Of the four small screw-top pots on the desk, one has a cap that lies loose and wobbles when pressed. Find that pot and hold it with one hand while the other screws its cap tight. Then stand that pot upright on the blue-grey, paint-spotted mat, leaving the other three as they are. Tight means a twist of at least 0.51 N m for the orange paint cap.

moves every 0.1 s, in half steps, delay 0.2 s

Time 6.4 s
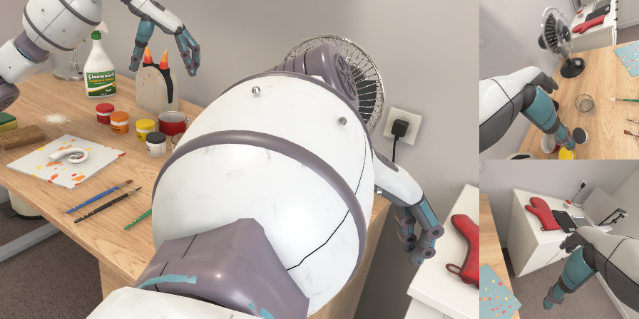C530 R549593359500600500600500503119t521486652i530630654m506630655e479549251 L460584503500600499400500496119t521513652i530370654m506370654e351603497

hold
L493504509500506500500t500497501i500503501m500504500
L479508521500514500500t500493501i500507501m500507500
L464514537500524500500t500490501i500510501m500510500
L452520545500534500500t500489500i500510500m500511500
L447524553500538500500t500490500i500510500m500511500
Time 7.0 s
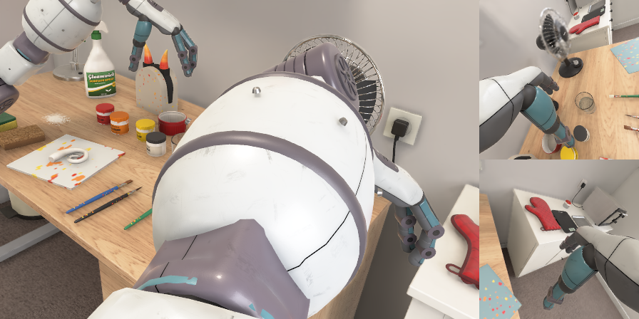C530 R549593359500600500600500503119t521486652i530630654m506630655e479549251 L457584506500600499400500503112t522508653i530376655m506375654e350605497

L447526553500540502500t500490500i500510500m500511500e474500498
L450524551500540502500t500490500i500510500m500510500e467484503
L452524547502542502500t500494500i500510500m500510500e462468508
L454524546502540500500t500490500i500504500m500503500e460464508
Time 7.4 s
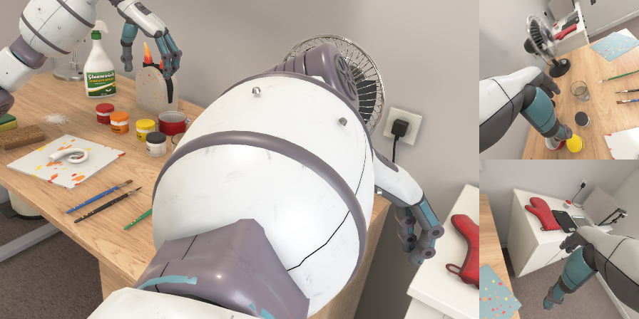C530 R549593359500600500600500503119t521486652i530630654m506630655e479549251 L447589516500600499404500529085t522495653i530390655m506389654e347609495

L457526542500540502500t499500500i500499500e464458511
L461526541500540502500t500498500i500501500m500502500e472460510
L464528539500542502500t500494500i500505500e474450512
L466528537500542500500t501480498i500514499m500507499e478448513
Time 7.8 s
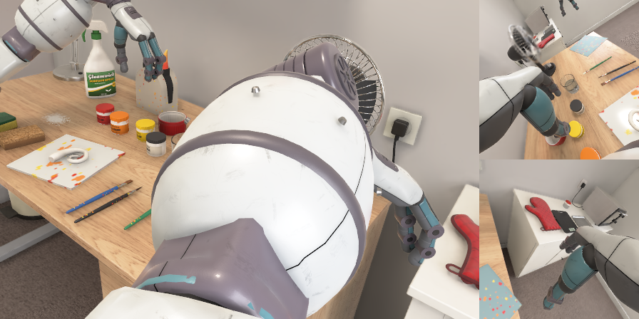C530 R549593359500600500600500503119t521486652i530630654m506630655e479549251 L437594525500600499416501555073t521488653i530395655m506395654e340602496

L466528533502540502500t500499500i500501500m500501500e486452512
L469530530502540502500e488454510
L471530528502540502500e488448510
R500500500 L476530527500540500500t500504500e496448512
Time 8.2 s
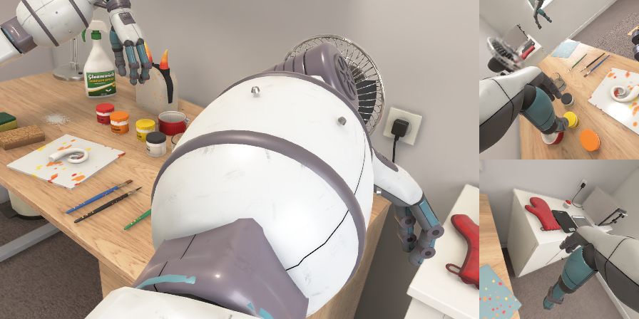C530 R549593359500600500600500503119t521486652i530630654m506630655e479549251 L430600532500600500435500576058t522479653i530402655m506399654e335593498

L478530523500540500500e500450510
L481530521500542502500e511458510
L481530519502542502500e517470509
L485530516502540502500e519470509
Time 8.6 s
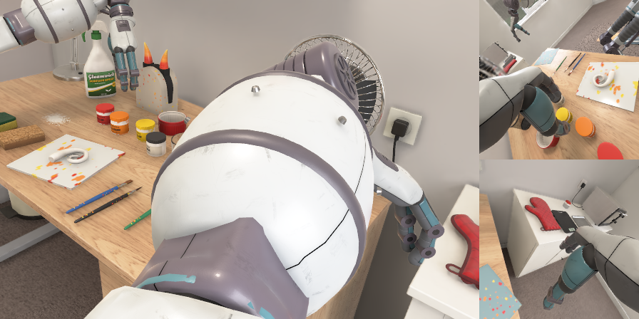C530 R549593359500600500600500503119t521486652i530630654m506630655e479548251 L425606537501600499459501591067t521486653i530398655m506398654e334583501

L488532514502540500500e517468509
L488532510500540502500e515466506
L491532509500540500500e519464509
L495530505500538502500e517458507
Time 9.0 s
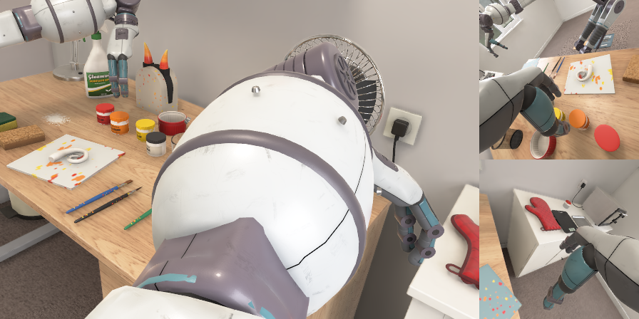C530 R549593359500600500600500503119t521486652i530630654m506630655e479549251 L422612540501600500487500599067t521486653i530398655m506398654e337577502

L497530504502534500500e515464506
L498522502502526500500e513470506
L498518502500520500500e512482504
L500510500500512500500e506492501
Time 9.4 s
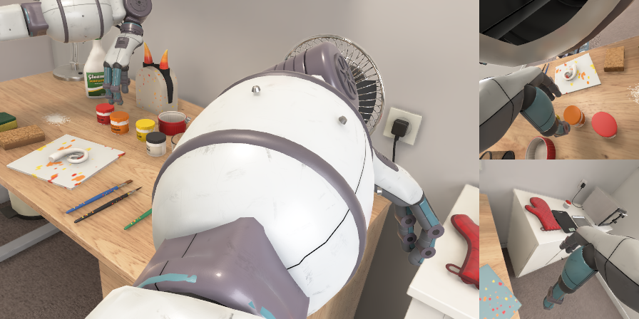C530 R549593359500600500600500503119t521486652i530630654m506630655e479548251 L421618541500600500512500599067t521486653i530398655m506398654e341569504

Le502498500
R500500500
hold
hold
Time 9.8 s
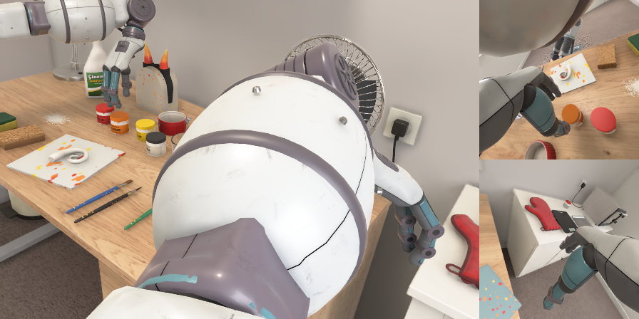C530 R549593359500600500600500503119t521486652i530630654m506630655e479548251 L420620541500600500519500598067t521486653i530398655m506398654e342567504

L498524500
L494550499
L492562499
L496556499t500498500i500502500m500502500
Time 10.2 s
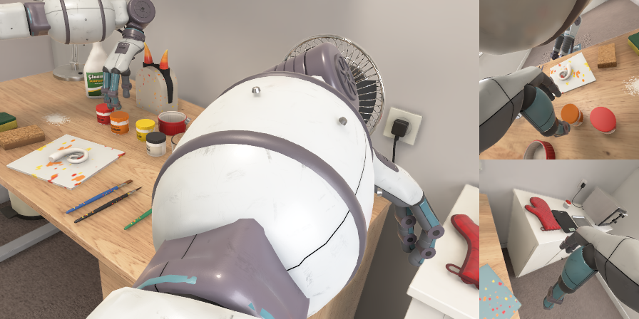C530 R549593359500600500600500503119t521486652i530630654m506630655e479548251 L420623541500600500519500598067t521486653i530398655m506398654e342567504

L500546500t500494500i500505500m500505500
L500534500
L500518500t500495500i500505500m500505500
Lt500496500i500506500m500505500
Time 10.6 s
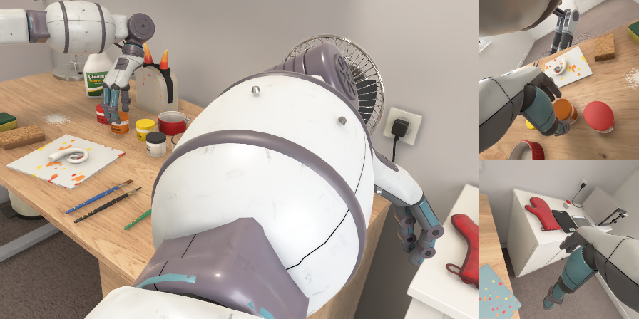C530 R549593359500600500600500503119t521486652i530630654m506630655e479548251 L419634541500600500519500598061t521483653i530402655m506401655e341568504

Li500506500m500505500
Lt500497500i500506500m500505500
Lt500501500i500501500m500505500
Lm500505500
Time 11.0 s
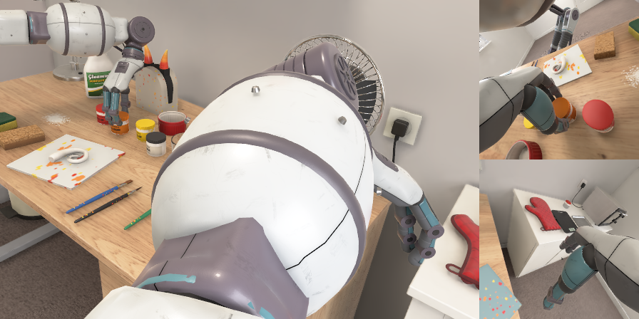C530 R549593359500600500600500503119t521486652i530630654m506630655e479548251 L419635541500600500519500598052t521479653i530407655m506407654e341568504

Lm500505500
Lt500498500i500503499m499500500
Lt501484498i500511498m500503499
Lt502470494i500519496m500507497
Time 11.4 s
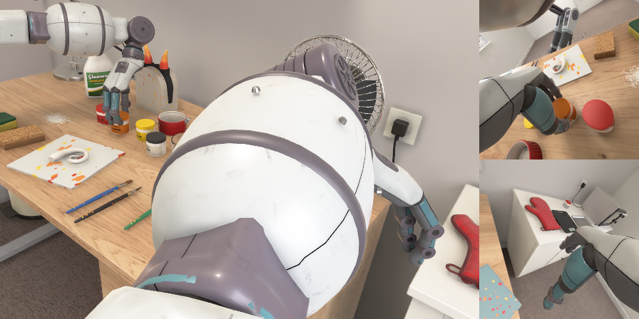C530 R549593359500600500600500503119t521486652i530630654m506630655e479548251 L419635541500600500519500598051t521481653i530407655m506412655e341568504

Lt503462490i500524494m501511496
hold
R500500500502500500500t500501501i500499501m500498500 L500496500t504463490i499526493m501513496
R502500498508498503500t500505501i500495501m500495500 L503480496
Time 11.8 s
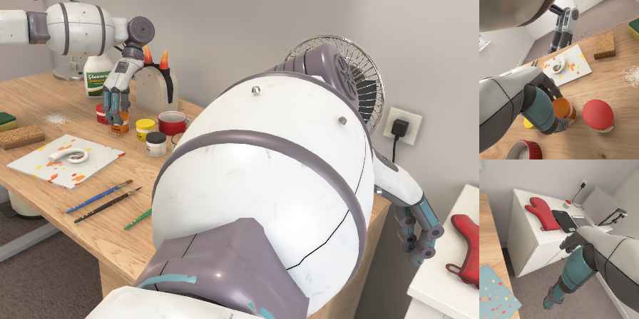C530 R549593359500600500600500503119t521486652i530630654m506630655e479548251 L419635541500600500519500598046t521477653i531409655m506412654e341568504

R503500496517496507500t500508501i500492501m500492500 L505458491m500513496e498494502
R503500494527492510500t500511501i500491500m500490500 L516438476500498500500e494494499
R501500494533490511500t500511501i500495499m500489500 L526428462500492500500e494498499
R501500496533492511500i500497498m500489500 L536430451500478500500e490502498
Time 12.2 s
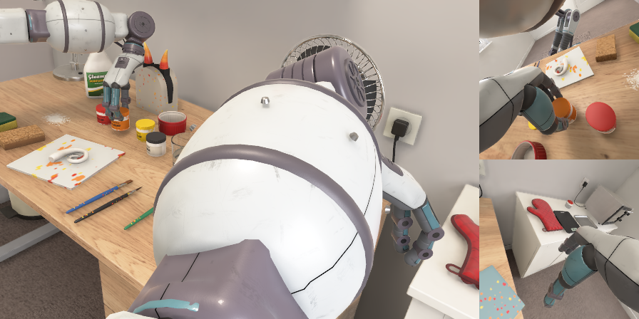C530 R549593359497600508600503505109t521492653i530619657m506624654e479550249 L420630540500600500519500598046t521477653i531409655m506413654e341568504

R496502499529492509500i500496499m500489500 L538442449500466500500
R495500503525494508500t500502498i500493499m500489500 L536458451500460500500
R493502503521494507500t500505499i500491500m500495500 L532466452498458500500
R493502503517496507500t500509500i500496500m500496500 L532472452498458500500
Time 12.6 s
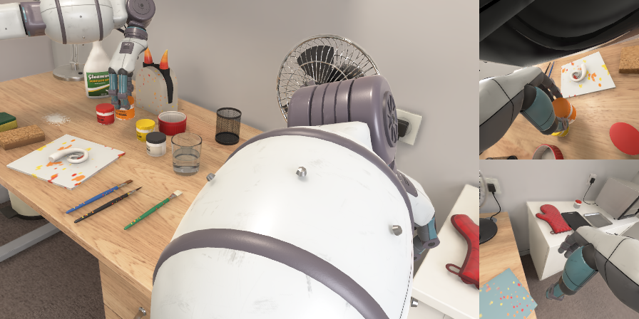C530 R549593360489596527599507513089t521502654i530613655m506609654e477558240 L427617531500600501503499600046t521477653i530409655m506413654e339568503

R493502503516496504500t500504500i500495500 L532474452498460500500
R493502505517496505500t500504500i500496500m500498500 L532476450498460498500
R493504503517496505500t500503500 L534478451498458498500e473504494
R491502503517494507500t500499500i501500500 L535478447498458498500
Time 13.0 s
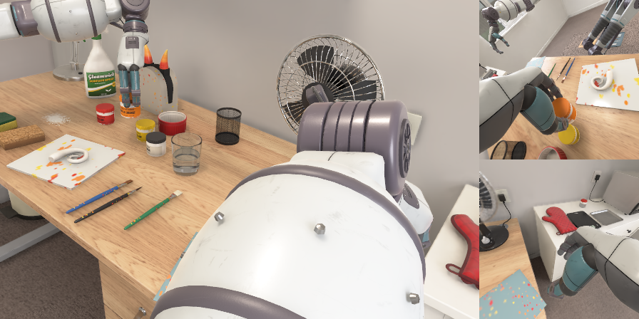C530 R547593361484591538598510517075t522509653i530605655m506604655e475563236 L434611521499600501475499597046t521477653i530409655m505413654e334570502

R489502504515494506500t500505500i500496500m500497500 L537478445498458498500
R489502506515496506500t500501500i500499500m500499500 L538480441498460498500
R489502508517496505500t500502500i500498500 L539482441498458498500
R487506506517496505500i500502500m500501500 L540482439498458498500
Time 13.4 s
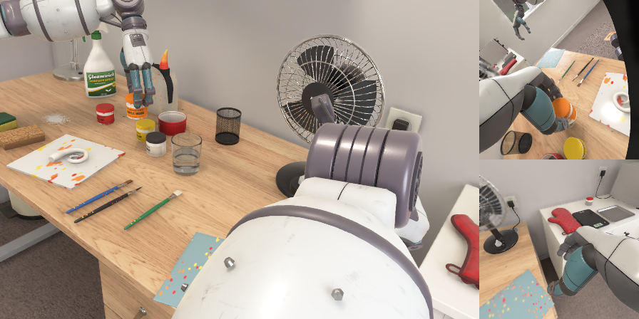C530 R545593362479586547597511522070t522512653i530602655m506602655e474569233 L441607511499600501448499585046t521477653i530409655m505413654e330571501

R487504506517494505500 L540482437500458498500e483498495
R485504506515494506500i500501500 L540482435500460498500e490490498
R487504508515496506500 L540484435498460498500
R484506510517496507500 L540486435498460498500
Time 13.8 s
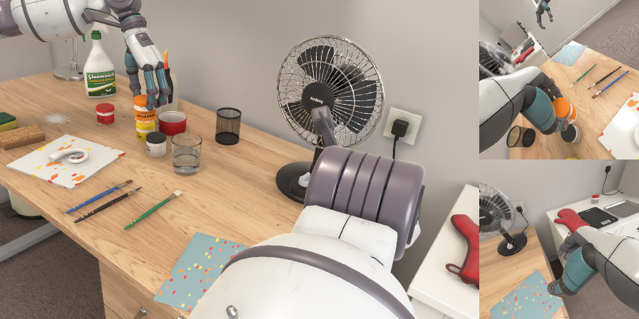C530 R543593364475579556596512526070t522513654i530603655m506603655e472574231 L449603498499600501426499567046t521477653i530409655m505413654e327572500

R484500512517496505500 L543484434498458498500
R482506509516494504500 L541486431500458498500
R480506509515494506500 L539486431500458498500
R482506511517496507500e489526494 L541486431500460498500
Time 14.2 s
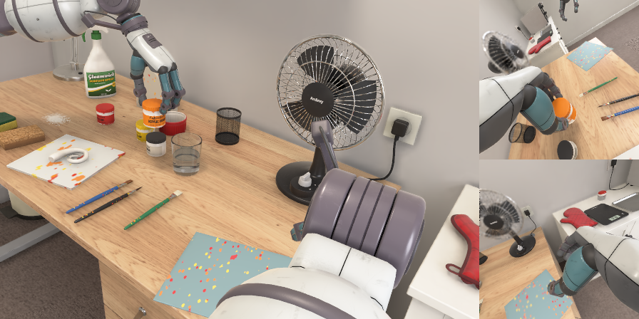C530 R539594366470571563594513530070t522513654i530603655m506603655e471580229 L457600485499600500410499544046t521477653i530409655m505413654e327570501

R480506511517496507500 L541488431500460498500
R480504511517496505500 L539488431500460498500t505463490
R478506511517494507500 L537490431500460498500
R477506515515494506500 L537488431500460498500
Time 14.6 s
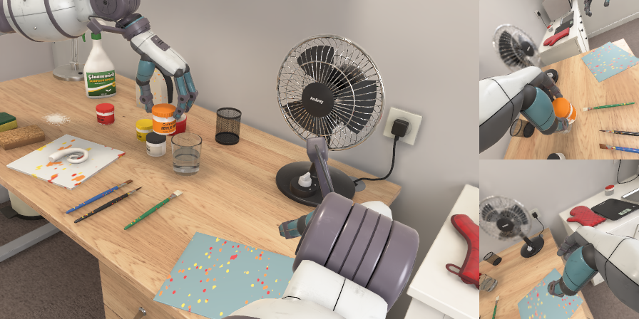C530 R535594369465562570593513535070t522513654i530603655m506603655e468586228 L466597472499600500401499517046t521477653i530409655m505413654e332567502

R477506515516494504500 L537488433500458498500
R475506514517496505500 L535490433498458498500
R475504514517496505500 L535490433498460498500
R473506516517494507500 L533490432500460500500
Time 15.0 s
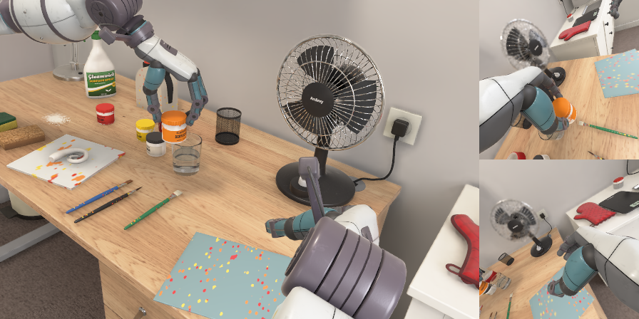C530 R530595372460553575591512540070t522513653i530603655m506603655e466592227 L473595458500600500401500488046t522477653i530409655m505413654e344564504

R473506516517494507500 L532490434500460500500
R473508516515494506500 L530492436500460500500
R471508518515496506500 L526492437500460500500
R471504520517496505500e491524503 L524492437502458500500e618472484
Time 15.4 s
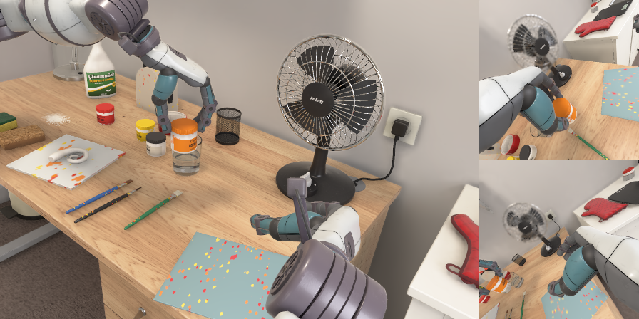C530 R525596375456543579589511544070t522513654i530603655m506603655e464600228 L480593445500600499408500461046t522477653i530409655m505413654e363559505

R469508519517494505500e485540506 L524492439502458500500e619474476
R471506518517494507500 L523494441500460500500e618476470
R467510519515494506500 L521494443500460500500
R466506521515494506500 L517494444500460500500
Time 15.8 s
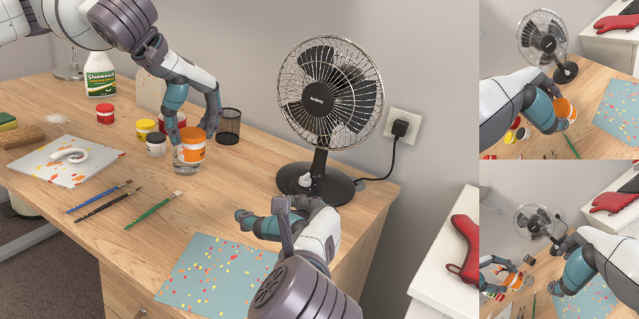C530 R519596379451532581587508549070t522513654i530603655m506603655e462606228 L485592432500600500423500437046t522477653i530409655m505413654e385553502

R464506521517494507500 L513494445500460500500e598456457
R466508521517496507500 L510494449500460502500e589438451
R464508521517496505500 L510494451502460502500e581424448
R464506523517494505500 L505494452502460502500e571424448
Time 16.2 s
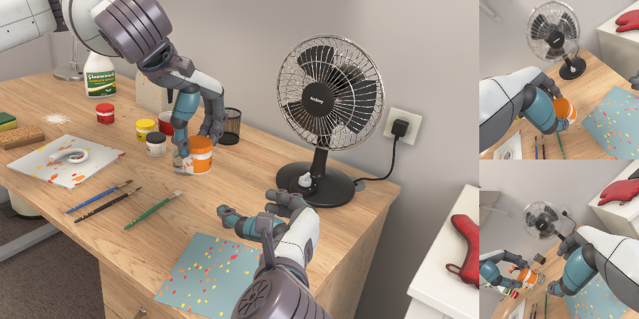C530 R512597383447521582585507553070t522513653i530603655m506603655e458616231 L488591421501600499443500418046t522477653i530409655m505413654e406547495

R462508524515494506500 L503494456500460500500e561424445
R462508524515494506500 L498494461500460500500e553432445
R462506524516494504500 L496494463500460500500e547436447
R464508523516496504500 L493496469500464500500e538446451
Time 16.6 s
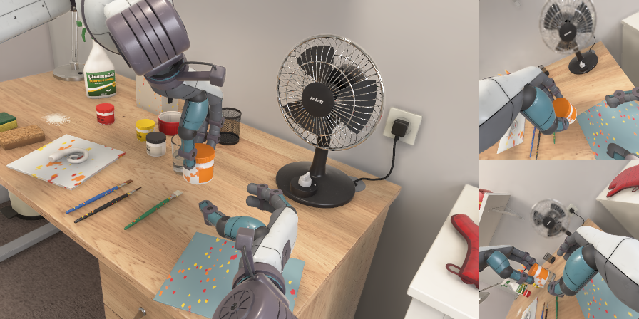C530 R504599388444510582583504556070t522513654i530603655m506603655e454625235 L489590412500600500469500405046t522477653i530409655m505413654e421532485

R471506520513496506500 L494496475500468500500e527448460
R475506516509496505500 L493498483500476502500e517458468
R482502511508498503500 L494498487500482502500e512468476
R489504506 Le504480486
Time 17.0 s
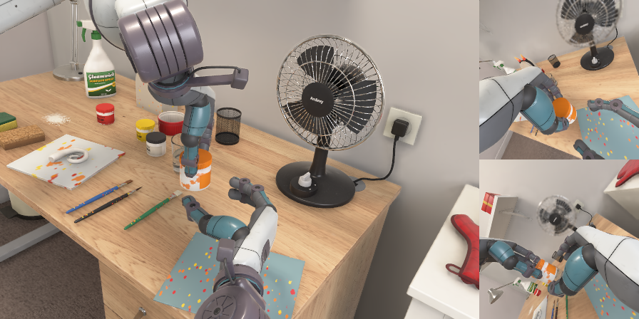C530 R498599392441500581581501559070t522513653i530603655m506603655e450634240 L488590406501600500493500400046t522477653i530409655m505413654e428521475

hold
L500498500
hold
hold
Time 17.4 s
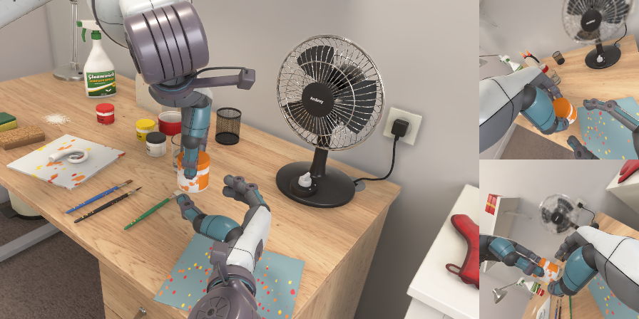C530 R496600393440497580580500560070t522513654i530603655m506603655e448637242 L487589405500600500498500400046t522477653i530409655m505413654e430516472

R488494514t500501500i500499500m500499500
R477490529t500502500
R470488538t500509500i500495500m500497500
R474494534t500502500i500497500
R480496527t500504500i500495500m500495500
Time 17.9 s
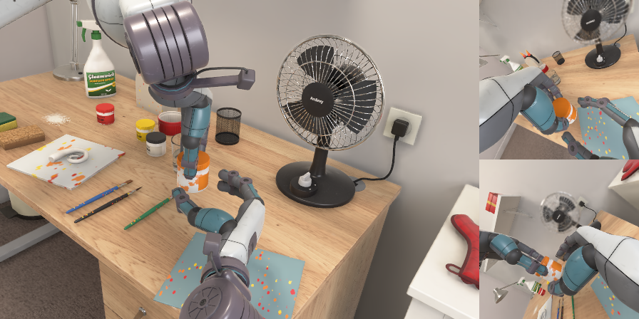C530 R493599397440497580580500560068t522514654i530602655m506602655e449636243 L487589405500600500498500400046t522477653i530409655m505413654e430516472

R485498520t500503500i500495500m500495500
Ri500495500m500495500
Rt500504500i500495500m500495500
R500500500t500504500i500495500m500495500
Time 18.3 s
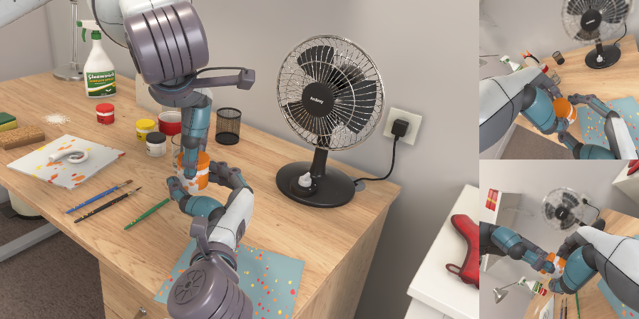C530 R489598402440497580580500560056t522519654i530596655m506596655e451635245 L487589405500600500498500400046t522477653i530409655m505413654e430516472

Rt500504500i500494500m500499500
Rt499504500i500494500m500501500
Rt500508499i500495499m500496499
Rt501522496i500486497m500491498
